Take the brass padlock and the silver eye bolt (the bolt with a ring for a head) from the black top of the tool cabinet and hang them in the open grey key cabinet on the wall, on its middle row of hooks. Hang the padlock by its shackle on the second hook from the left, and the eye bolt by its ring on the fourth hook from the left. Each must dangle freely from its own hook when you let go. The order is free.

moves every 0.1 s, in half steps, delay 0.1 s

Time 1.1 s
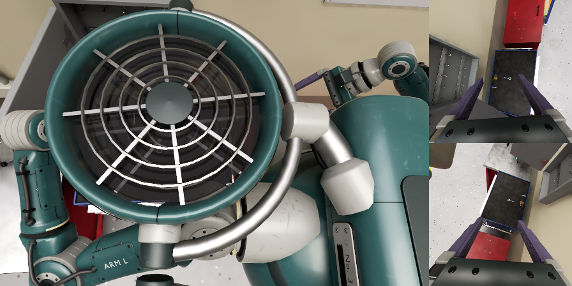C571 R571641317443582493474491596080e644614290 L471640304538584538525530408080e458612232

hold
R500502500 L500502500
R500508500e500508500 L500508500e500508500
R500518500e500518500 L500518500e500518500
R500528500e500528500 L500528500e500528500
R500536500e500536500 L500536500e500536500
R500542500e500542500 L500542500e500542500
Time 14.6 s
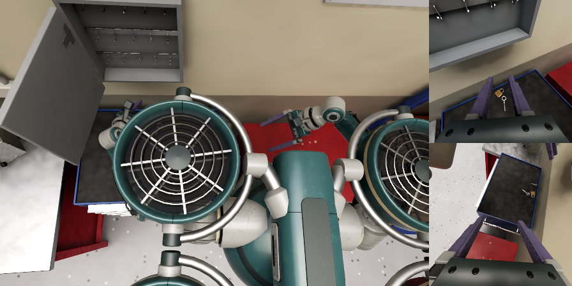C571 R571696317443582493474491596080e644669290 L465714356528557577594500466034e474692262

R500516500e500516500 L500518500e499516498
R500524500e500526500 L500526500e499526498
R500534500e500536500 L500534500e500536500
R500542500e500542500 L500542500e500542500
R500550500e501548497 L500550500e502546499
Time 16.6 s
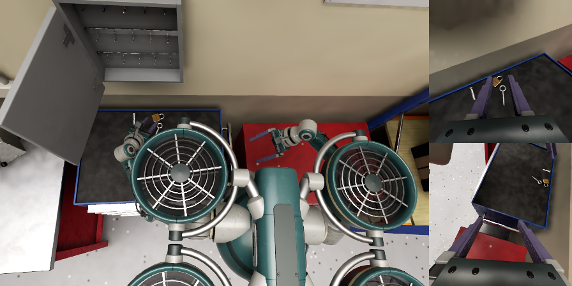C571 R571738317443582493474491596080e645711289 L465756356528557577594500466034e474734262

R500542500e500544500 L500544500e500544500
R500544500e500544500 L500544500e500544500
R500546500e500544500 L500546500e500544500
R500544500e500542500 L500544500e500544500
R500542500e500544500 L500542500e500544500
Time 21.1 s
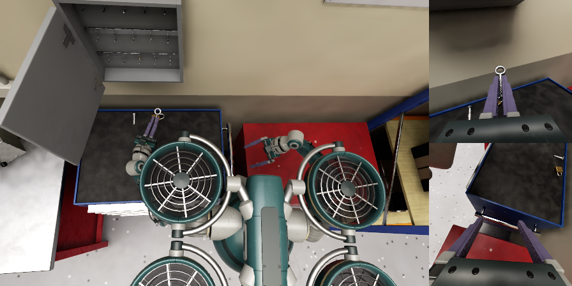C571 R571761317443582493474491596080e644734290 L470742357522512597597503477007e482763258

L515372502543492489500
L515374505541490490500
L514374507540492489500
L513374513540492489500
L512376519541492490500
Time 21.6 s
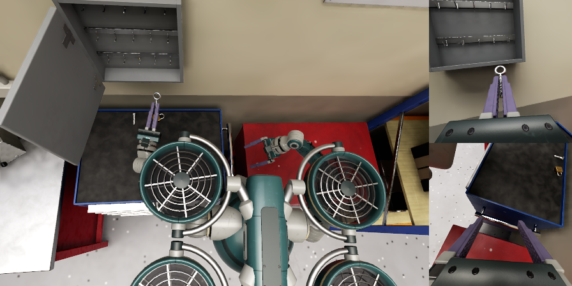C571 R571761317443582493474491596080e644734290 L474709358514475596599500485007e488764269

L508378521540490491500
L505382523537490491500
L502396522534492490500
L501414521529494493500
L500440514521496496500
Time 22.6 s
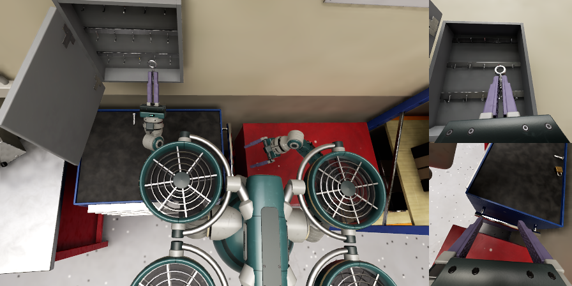C571 R571761317443582493474491596080e644734290 L475675365503440580600495493007e495754289

hold
L498488508501502502500
L497474518504502502500
L496462527505502504500
L496458531505502504500
L497464533507502503500
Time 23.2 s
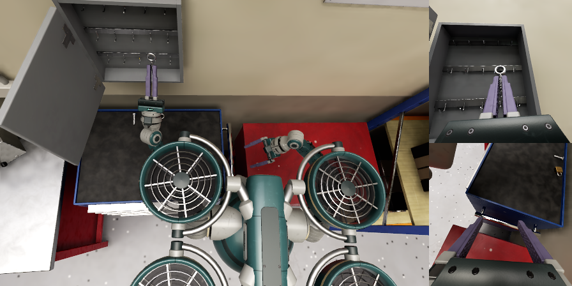C571 R571761317443582493474491596080e644734290 L474669370506438578600498491007e491748293

L498476534508500502500
L498492534508500502500
L498502530509500499500
L499508524509500499500
L501510521509498499500e518492513
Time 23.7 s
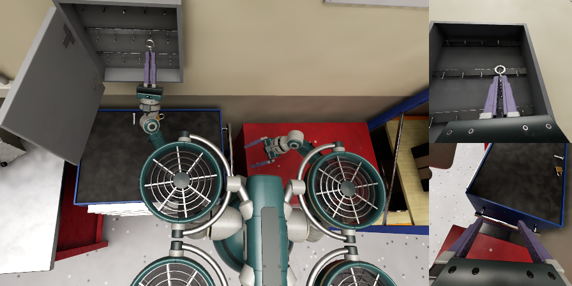C571 R571761317443582493474491596080e644734290 L474666378506432573600499491007e492743297

L499508517509498499500
L498508515509500499500
L499508513510500501500
L501510509510500501500
L502510506509500499500
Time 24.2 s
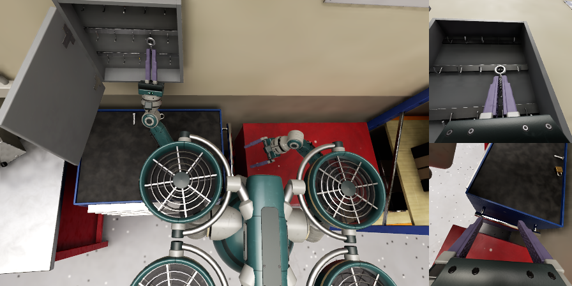C571 R571761317443582493474491596080e644734290 L474668381506427568600499491007e496740300

L500508504508500497500
hold
hold
R500500500
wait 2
L500502500500500500519
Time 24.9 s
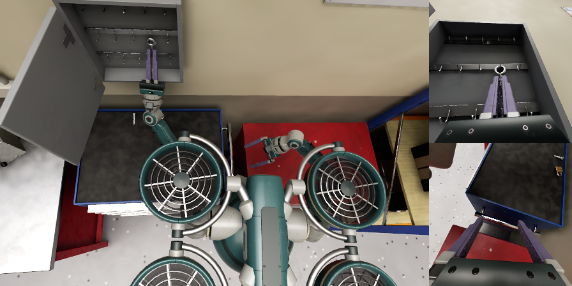C571 R571761317443582493474491596080e644734290 L474669382505423564600499491007e500738302

hold
hold
hold
L500500500
hold
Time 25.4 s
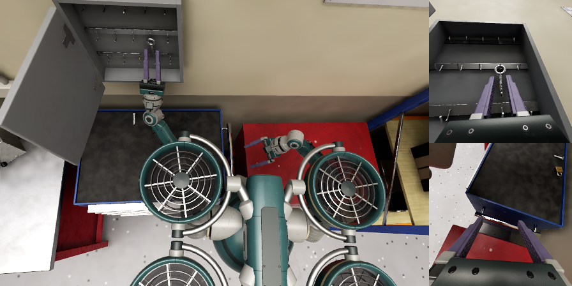C571 R571761317443582493474491596080e644734290 L474670382505423564600499491025e500739302

L501502494
L501504483
L501510464
L500516445
L502522437
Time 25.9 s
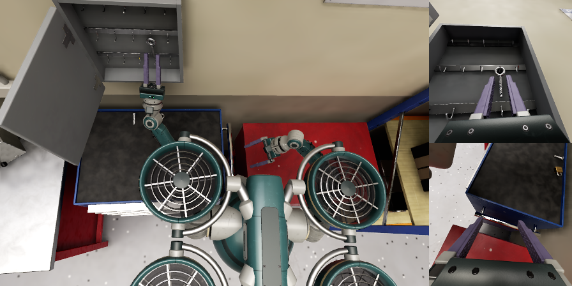C571 R571761317443582493474491596080e644734290 L474671375505424564600499491026e499745298

L503526438
L503526448
L501520461
L499512477
hold
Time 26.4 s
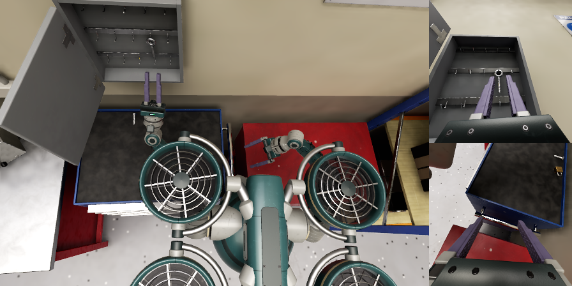C571 R571761317443582492474491596080e644734290 L475677364505424564600499491026e499755289

hold
hold
L498514501495502503540
L495532503490504506540
L490556504482508509540
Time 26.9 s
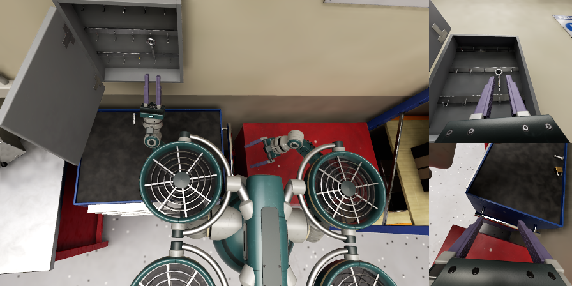C571 R571761317443582493474491596080e644734290 L474680364508426567599501489027e497756287

L486576504475512509540
L484596505463512512533
L484612508455512515500
L484624512449512516500
L485626517447512513500
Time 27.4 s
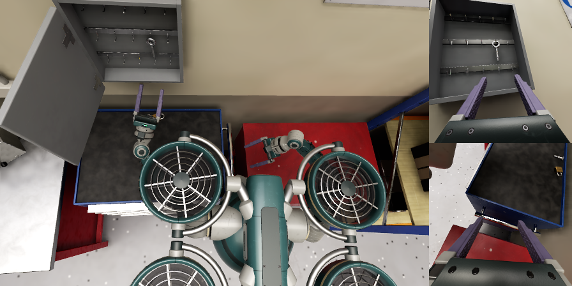C571 R571761317443582492474491596080e644734290 L470705366522453585597506478069e485760274

L484628520445510514500
L485628521445508514500
L484628520446508516500
L486628519448506515500
L486628516448506515500
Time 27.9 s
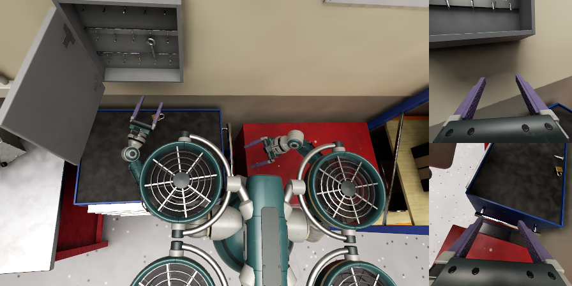C571 R571761317443582493474491596080e644734290 L467738371532501595594505468069e473754267

L487628513448506515500
L484626508450504515500
L484622505452502514500
L488608503458502513500
L491586501467502512500
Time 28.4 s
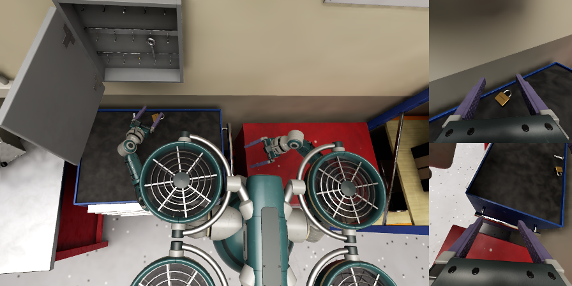C571 R571761317443582493474491596080e644734290 L463770373533543584593501463069e469747273

L494562499477502508500
L497538499484500505500
L497518499
hold
L500502500498500501500
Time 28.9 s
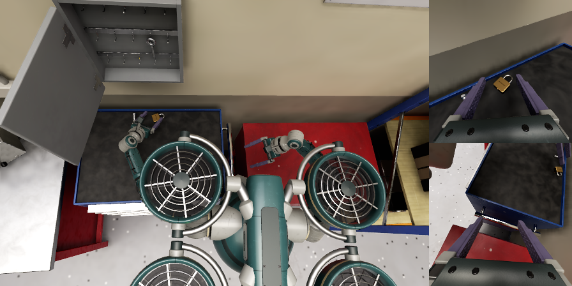C571 R571761317443582493474491596080e644734290 L462779372532554578593500462069e470745277

hold
hold
L503516505
L504532509
L506544513
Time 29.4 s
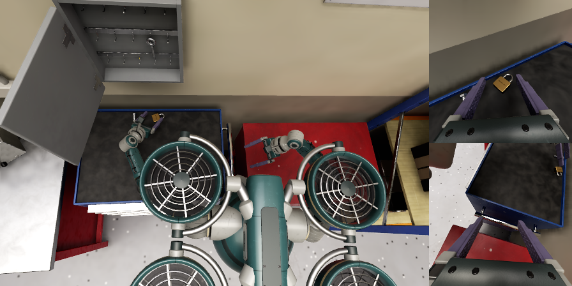C571 R571761317443582493474491596080e644734290 L463782374532555577593500462069e472745279

L504548514
L504542509
L503528505500500500500
L500514500
hold
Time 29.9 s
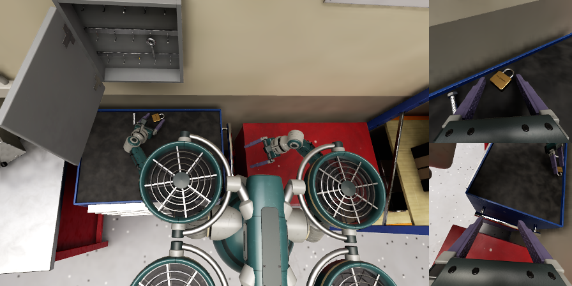C571 R571761317443582493474491596080e644734290 L464791375532554578592500462069e475744285

hold
L500500500500500500460
L500500500500500500460
L500500500500500500460
hold
L500500500500500500460
L500500500500500500460
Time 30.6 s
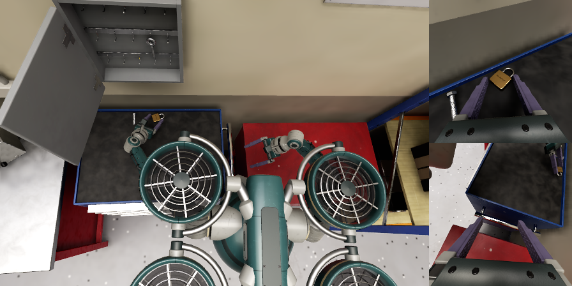C571 R571761317443582493474491596080e644734290 L464791375532555578593500462053e475744285

L500500500500500500490
L500500500500500500490
L500500500500500500490
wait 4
L500484500502500499500
L499466498503498498500
L495444496508494495500
L494426494516490492500
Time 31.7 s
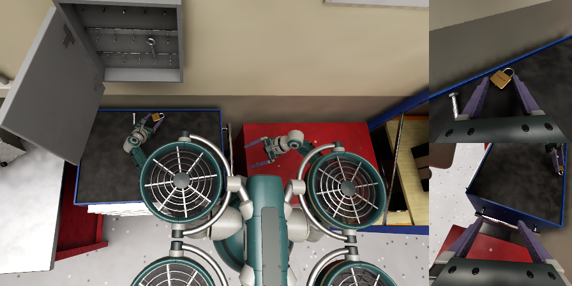C571 R571761317443582493474491596080e644734290 L463787375531553579593500463053e473746280

L492406488525486487500e475520435
L492392484530484483500
L489384479533482481500
L486384478535482480500
L482384476536482482500
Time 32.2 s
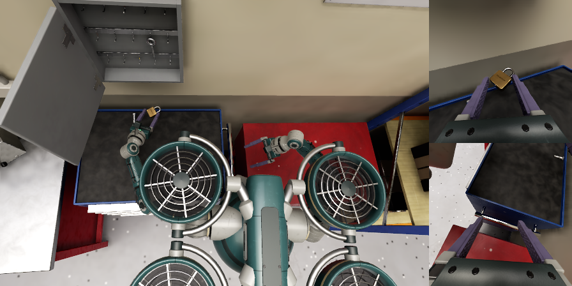C571 R571761317443582492474491596080e644734290 L461761371524530592597495476053e469751264

L479384475534480483500
L478386476534480483500
L478384476535480480500
L476386477535480480500
L475384480534480483500
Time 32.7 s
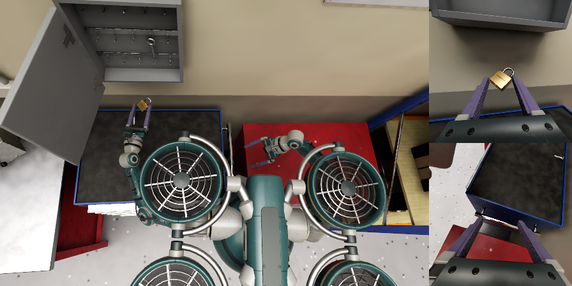C571 R571761317443582492474491596080e644734290 L456735365511501599598485489053e470754258

L476384485534480483500e521514525
L476382489536480482500e541522557
L478382495536480482500e562520589
L478384500535480480500e575504609
L480386506535480480500e581484619
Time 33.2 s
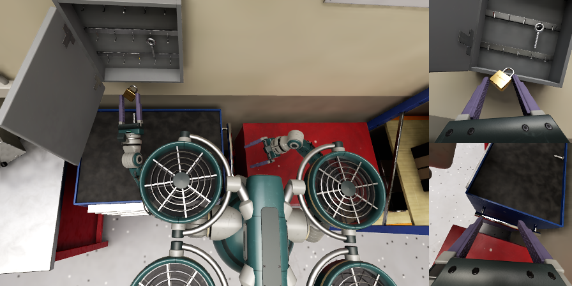C571 R571761317443582493474491596080e644734290 L449702362489468594595469501053e482758274

L483394511531480482500e583464615
L488406515528482484500e578450600
L491424513523486488500e566446577
L496446509516490492500e548458552
L499464506511494495500e529470531
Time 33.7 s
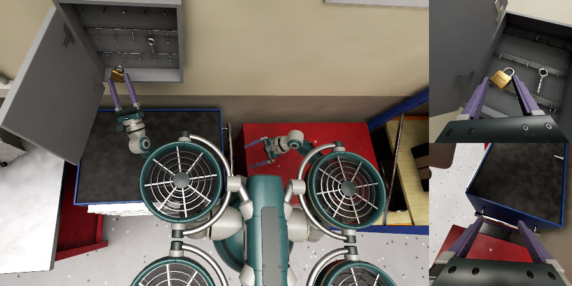C571 R571761317443582493474491596080e644734290 L445678364470449581589455505053e499746297

L500482504
hold
hold
hold
hold
L498486508502500499500e509484513
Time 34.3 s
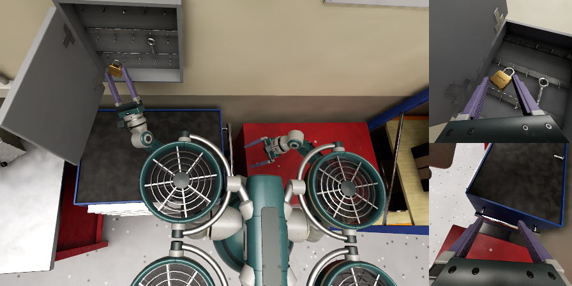C571 R571761317443582493474491596080e644734290 L445675365468447578589454505053e501745299

L499474517e515466524
L501460528504498500500e517452530
L500458533504498500500e512450526
L499466536507500500500e502460518
L501476535507500500500e492474510
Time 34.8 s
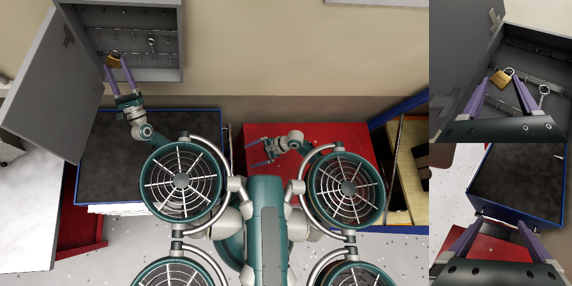C571 R571761317443582493474491596080e644734290 L445667371467445577588453505053e503734305

L501490531509500499500
L499498529509500499500
L501504523510500501500
L501506521512500500500
L502508518512500500500e471510488
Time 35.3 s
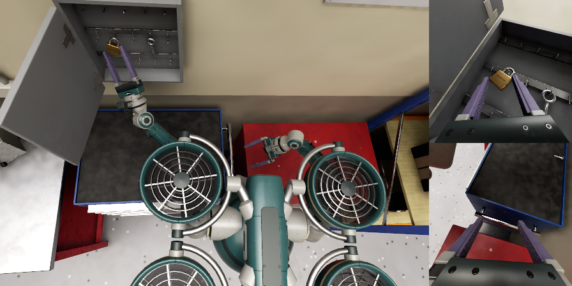C571 R571761317443582493474491596080e644734290 L446666378467439572588453501053e498734304

L499510517509500499500
L497514514508502497500
L496512509508502497500e504496502
L499508506509500499500e513492506
L499506503507498500500
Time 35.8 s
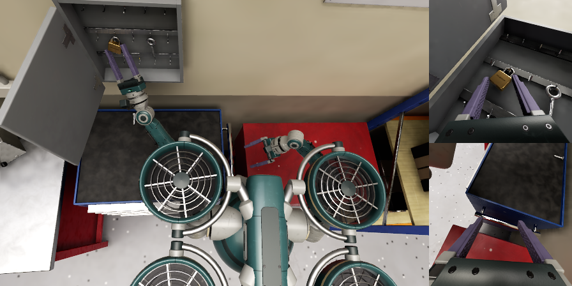C571 R571761317443582493474491596080e644734290 L445669382466434567587452496053e496734303

L501504502
L500502500502500499500
hold
hold
L500502500500500500519
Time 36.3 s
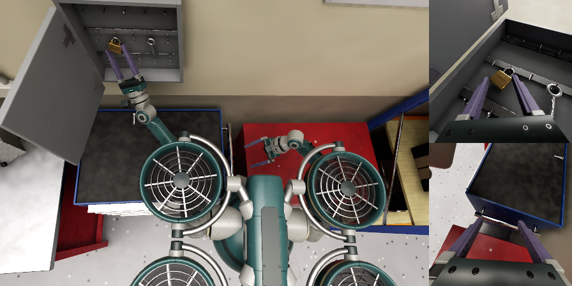C571 R571761317443582493474491596080e644734290 L445669382466432565587451495053e498733304

hold
hold
hold
hold
hold
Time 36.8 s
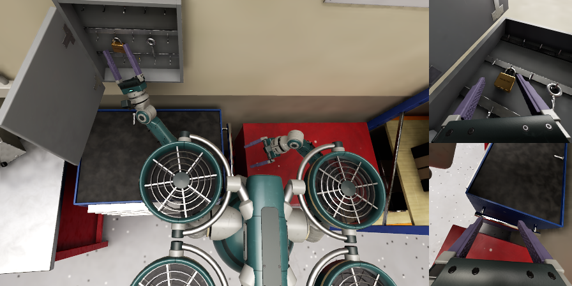C571 R571761317443582493474491596080e644734290 L445669382465432565587451495072e498733304

L501502490
L501508476
L499518453500500500508
L498528430500498500500
L502534418
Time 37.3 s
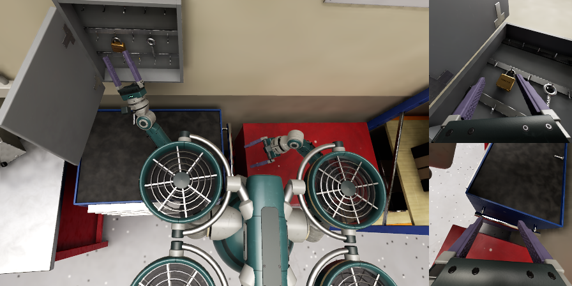C571 R571761318443582493474491596080e644734290 L445673373465432565587451496072e493744297

L508538416
L509534428501502502500
L504524447
L501512468
L499504487
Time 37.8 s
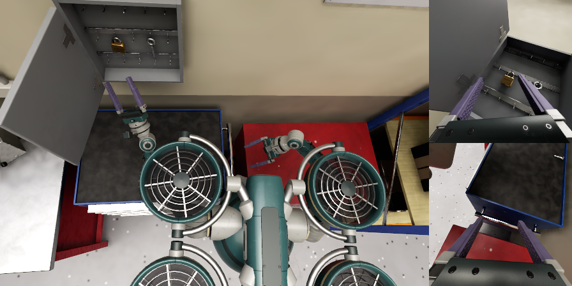C571 R571761317443582492474491596080e644734290 L446680358466432565587452495080e481754278

hold
hold
L499500498
hold
hold
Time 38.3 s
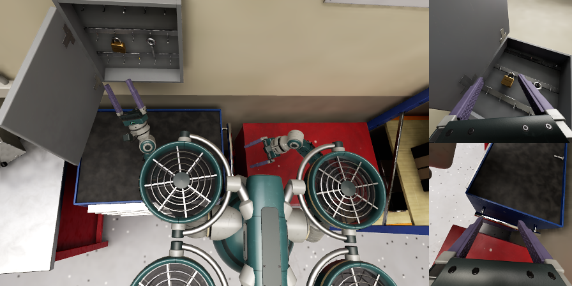C571 R571761317443582493474491596080e644734290 L446681357466432564587452496080e481755277

hold
hold
hold
hold
hold
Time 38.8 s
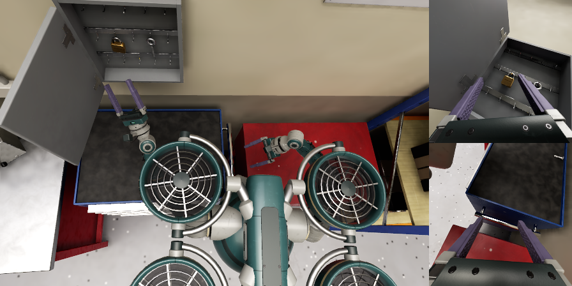C571 R571761317443582493474491596080e644734290 L446681357466432564587452496080e481755277

done
